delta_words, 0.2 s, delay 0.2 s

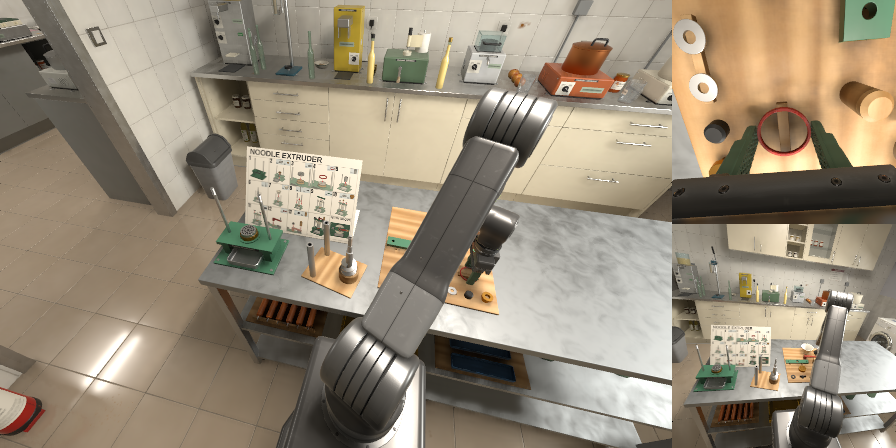R 430 732 509, -1 100 0, 25 0 97, 57. Base. Head 13 45. Camera 762, 0 71 71, 100 0 0

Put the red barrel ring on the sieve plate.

R left 38 up 50 away 14 cw 1 close 4 B500500500
